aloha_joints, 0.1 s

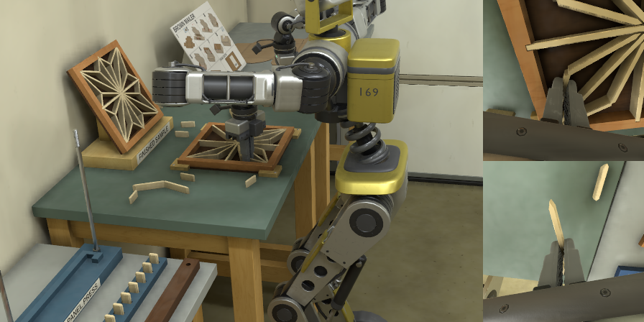R joints 72 104 -77 139 -91 84 14, 244 -364 64, 0 0 -100, 37 -93 0, 5. L joints 98 23 -110 134 -96 73 -92, 250 58 22, -1 0 -100, -38 -92 0, 5. Torso joints 371. Base. Camera -248 1648 815, 28 -86 -43, -96 -28 -6
[1.704, 0.408, -1.911, 2.341, -1.679, 1.279, -1.607, 0.04, 1.258, 1.816, -1.352, 2.434, -1.585, 1.460, 0.245, 0.04, 0.371, 0.000, 0.000, 0.000]

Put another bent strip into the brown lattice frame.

[1.702, 0.408, -1.913, 2.340, -1.682, 1.278, -1.607, 0.13, 1.257, 1.815, -1.352, 2.434, -1.587, 1.459, 0.246, 0.00, 0.371, 0.000, 0.000, 0.000]
